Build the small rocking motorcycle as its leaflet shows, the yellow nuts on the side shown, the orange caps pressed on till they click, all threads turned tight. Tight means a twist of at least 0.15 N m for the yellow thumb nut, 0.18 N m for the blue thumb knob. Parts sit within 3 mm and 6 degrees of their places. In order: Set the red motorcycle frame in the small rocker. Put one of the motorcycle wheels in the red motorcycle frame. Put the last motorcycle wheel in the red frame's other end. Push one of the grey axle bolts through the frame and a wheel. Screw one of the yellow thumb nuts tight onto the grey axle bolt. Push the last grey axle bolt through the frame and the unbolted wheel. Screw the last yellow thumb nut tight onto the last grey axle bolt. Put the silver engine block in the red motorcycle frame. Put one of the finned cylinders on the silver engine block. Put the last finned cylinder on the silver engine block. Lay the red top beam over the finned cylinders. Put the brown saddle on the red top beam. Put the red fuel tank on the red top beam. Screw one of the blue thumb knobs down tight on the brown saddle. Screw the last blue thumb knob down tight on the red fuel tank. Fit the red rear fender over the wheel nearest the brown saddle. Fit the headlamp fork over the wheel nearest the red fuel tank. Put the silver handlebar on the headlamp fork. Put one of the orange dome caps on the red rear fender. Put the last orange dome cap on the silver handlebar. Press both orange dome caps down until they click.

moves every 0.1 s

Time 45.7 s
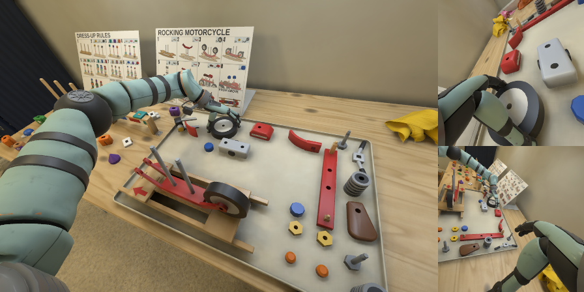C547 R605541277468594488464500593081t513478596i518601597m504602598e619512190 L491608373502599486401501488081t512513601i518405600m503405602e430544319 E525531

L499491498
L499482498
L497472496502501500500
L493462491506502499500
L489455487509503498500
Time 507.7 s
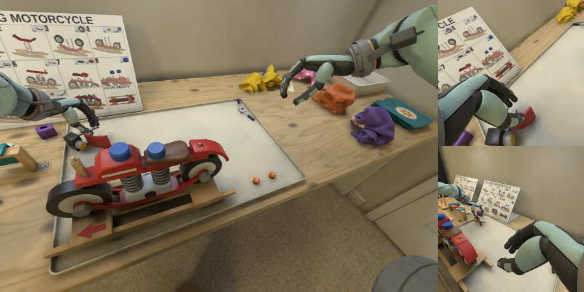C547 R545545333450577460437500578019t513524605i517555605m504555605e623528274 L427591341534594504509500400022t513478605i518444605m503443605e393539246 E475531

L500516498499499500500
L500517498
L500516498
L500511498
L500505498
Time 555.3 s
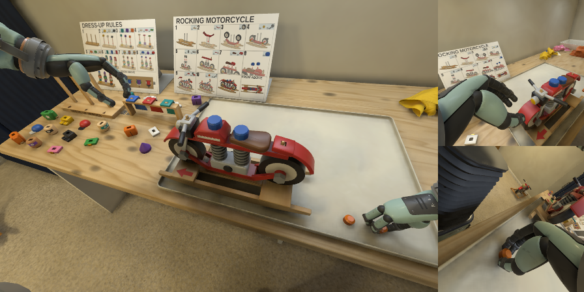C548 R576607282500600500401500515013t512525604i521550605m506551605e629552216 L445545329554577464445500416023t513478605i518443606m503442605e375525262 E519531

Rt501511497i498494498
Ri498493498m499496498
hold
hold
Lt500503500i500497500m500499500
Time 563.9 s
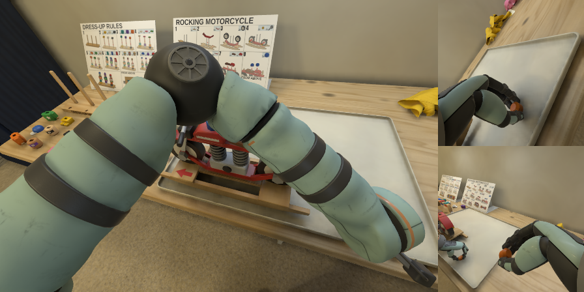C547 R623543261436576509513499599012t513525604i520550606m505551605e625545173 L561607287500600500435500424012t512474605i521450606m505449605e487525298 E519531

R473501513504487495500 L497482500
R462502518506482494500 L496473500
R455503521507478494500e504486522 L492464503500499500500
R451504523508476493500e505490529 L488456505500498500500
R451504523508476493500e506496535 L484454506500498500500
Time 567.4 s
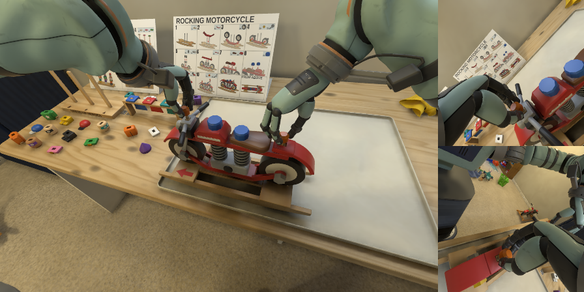C548 R525562310501600498401500484012t512525604i521549605m505551605e590550269 L477555327503600501465501406012t513474604i520450606m506449605e395511285 E519531

hold
Rt502510497i498493498
hold
R501499498
R502500498 L501500498
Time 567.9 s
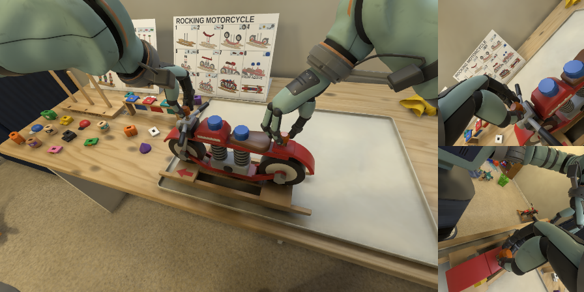C548 R525562310501600498401500484012t512526604i520550606m505551605e590550268 L477555327503600501465501406012t513474604i520450606m506449605e395511285 E519531

R502501497 L501502498
R501502497 L501503499
R501503498 L500503499
R500503499e497507501 L500503499
R500502499 L500502498
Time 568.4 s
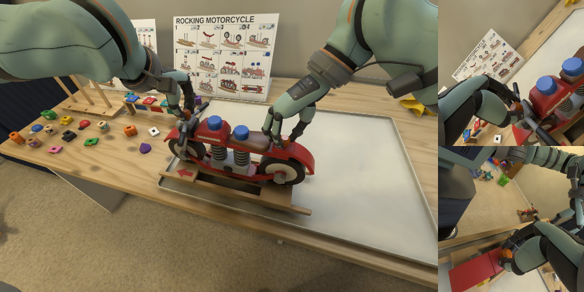C548 R525564309501600498401500484012t512526604i520550606m505551605e590552268 L477557327503600501465501406012t513474604i520449606m506449605e395511286 E519531

hold
R500497498 L501497499
hold
R501498498
R501499499
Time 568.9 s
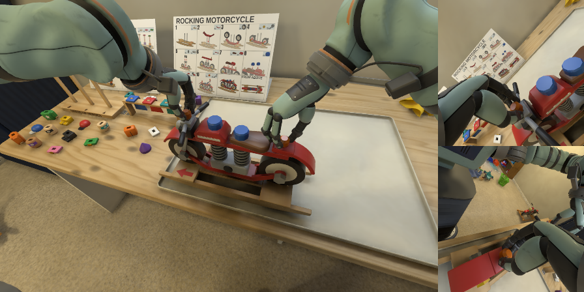C548 R525564309501600498401500484012t512526604i520550606m505551605e590553268 L477557327503600501465501406012t513473604i520449606m506448605e395511286 E519531

hold
hold
Rt501506499i499495499m500498500 L500498498t501494498i499505498m500503499
Rt500501500i500499500m500499500 Lt500499500i500501500m500501500
Rt500499500i500501500m500501500 Lt500501500i500499500m500499500
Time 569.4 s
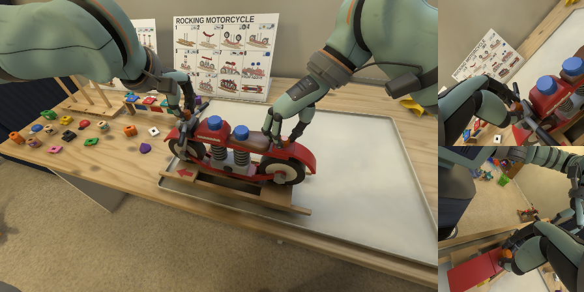C548 R525564309500600498401500484013t512525604i521551606m505551605e590553268 L477557327503600501465501406013t512474604i520449606m506448605e395511286 E519531

Rt500499500i500501500m500502500 Lt500501500i500498500m500498500
Rt500498500i500502500m500503500 Lt500502500i500498500m500498500
Rt500498500i500503500m500503500 Lt500502500i500497500m500497500
Rt500493500i500509499m500507500 Lt500507500i500491499m500492500
Rt501495500 Li499492499
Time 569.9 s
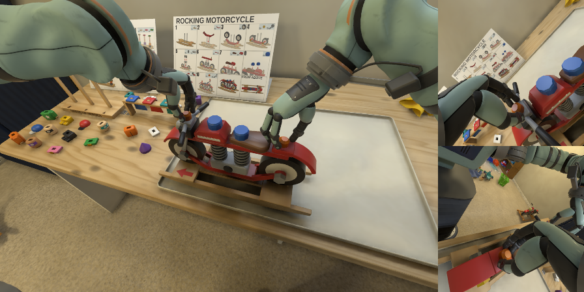C548 R525564309500600498401500484021t512521604i521555606m505555605e590553268 L477557327503600501465501406021t512477605i521444606m506444605e395511286 E519531

Rt501497500 Lt500504500i499495499m500496500
Ri499502500
hold
hold
hold
L501498498
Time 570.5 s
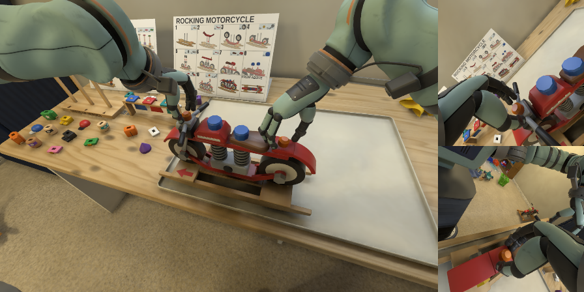C548 R525564309500600498401500484029t513518604i520560605m505560605e590553268 L477557327503600501465501406030t512482605i520439605m506440605e395511286 E519531

R501496499 L501496498
R501491498 L500492498
R499488498 L500489499
R497489498 L501489502
R494492498 L503492506500500501500
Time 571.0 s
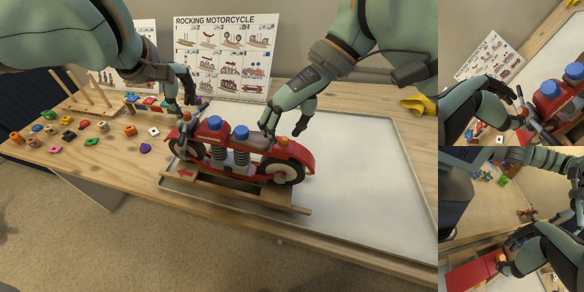C548 R524560309501600498401500484029t513518604i520560605m505560605e590550269 L478553328502600500465501406030t512482605i520439605m506440605e395510286 E519531

R490496499501500500500 L504496510500500502500
R488498499 L503499511
R491500498501500501500 L502500508500500501500
R495502498 L502501504
R498502498501500500500 L502502501
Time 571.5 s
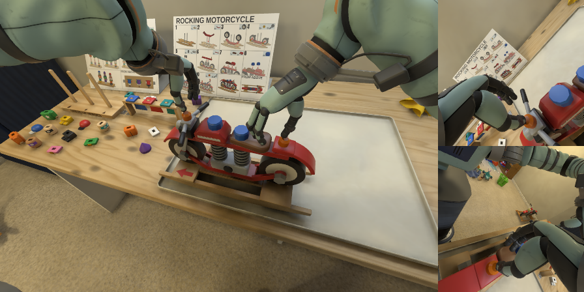C548 R519560309500600499401500484029t513518604i520560605m505560605e587550270 L479554333500600500465500406030t512482605i520439605m506440605e399510288 E519531

R500502499 L501502499
R501502499 L500502499
R501502500 L500502500t501500500
R500504500 L501504500
R500505500 L501505500
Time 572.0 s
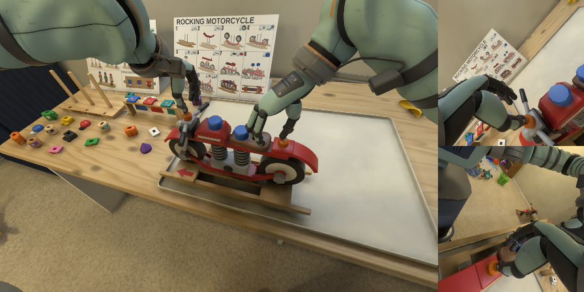C548 R519561310501600500401501484029t512519604i520560605m505560605e587551271 L479555333500600500465500406029t512481604i520439605m506440605e399510289 E519531

R501505501
Rt501500501 L500505501
Lt501501501
hold
hold
R500504501t500499501 L501503500
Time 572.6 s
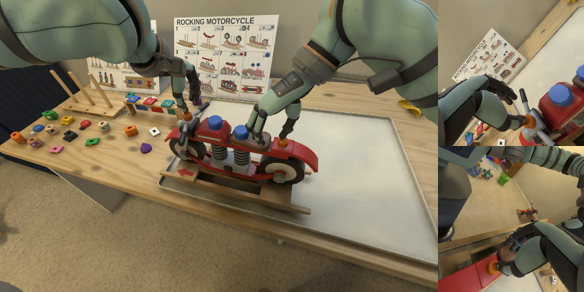C547 R519561310501600500401501484028t513519604i520560605m505560605e586551271 L479555334500600499465500406030t512481605i520439605m506440605e399511290 E519531

R500502501 L500501500
R501497500t500499501 L500497500
R501492500 L500492499
R501484499t499499500 L500484498t501500500
R502479496 L499479497
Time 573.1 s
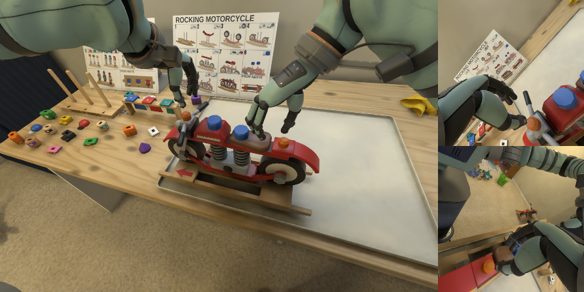C548 R519557309500600499401500484030t513518605i520560605m505560605e586548270 L479550333500600500465500406030t513482605i520439605m506440605e399509288 E519531

R505476495 L495476499t500500499
R510474495t500500499 L489476502
R517473494 L480476506
R521475493 L473477508
R517481493m501501500 L470477509
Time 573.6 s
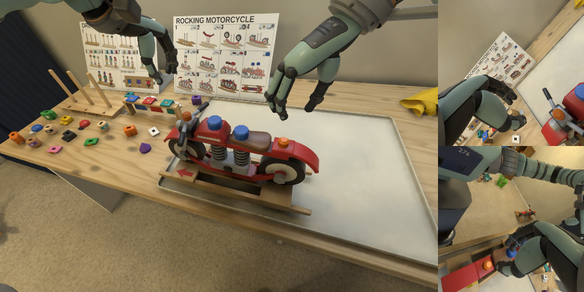C548 R527544307500600500401500484029t513518604i520560605m505560605e590538268 L468538337501600500465500406030t513482604i520439605m506440605e394510284 E519531

R511487495 L471479508
R505493497 L479485506
L488490503
L495494501
hold
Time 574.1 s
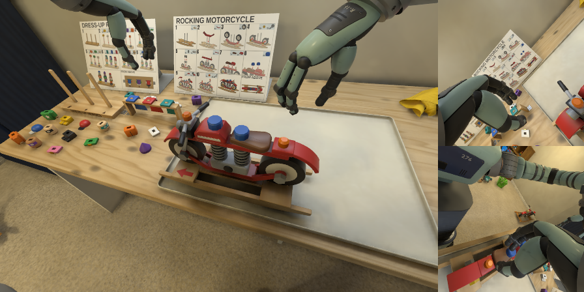C548 R529541306500600500401500484030t513518604i520560605m506561605e592536267 L460532339500600500465500406030t513482604i520439605m506440605e391511281 E519531

R501499498
hold
hold
hold
hold
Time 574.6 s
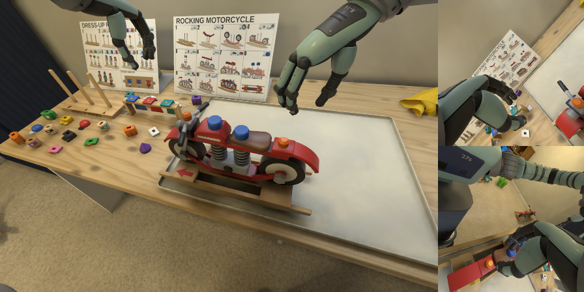C548 R529541306500600500401500484030t513518604i520560605m506561605e592536267 L460532339500600500465500406030t513482604i520439605m506440605e391511281 E519531

hold
hold
hold
hold
hold
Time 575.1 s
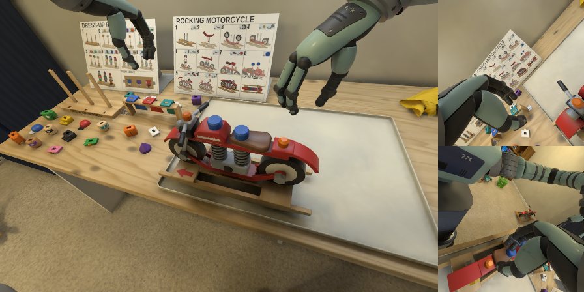C548 R529541306500600500401500484030t513518604i520560605m506561605e592536267 L460532339500600500465500406030t513482604i520439605m506440605e391511281 E519531

done
